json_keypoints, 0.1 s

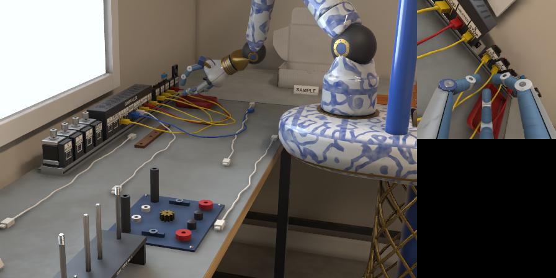R 576 -245 81, 85 -3 -52, 17 -93 33, 25, tips 0 -21 147, 18 10 146, -18 10 146. Base. Camera -3 1585 527, 25 -92 -31, -96 -27 2
{"arm": {"points": [473.7, -242.0, 143.5, 572.0, -224.4, 73.3, 579.8, -266.2, 88.1], "thumb": [0.0, -20.6, 146.7], "index": [17.9, 10.1, 146.4], "middle": [-17.5, 10.5, 146.1]}, "base": [0.0, 0.0, 0.000]}

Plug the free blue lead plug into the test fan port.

{"arm": {"points": [456.8, -227.7, 144.2, 558.1, -226.6, 76.0, 558.9, -269.0, 91.4], "thumb": [0.0, -19.9, 146.5], "index": [17.5, 10.2, 146.5], "middle": [-17.5, 11.3, 146.3]}, "base": [-0.1, 0.1, 0.000]}
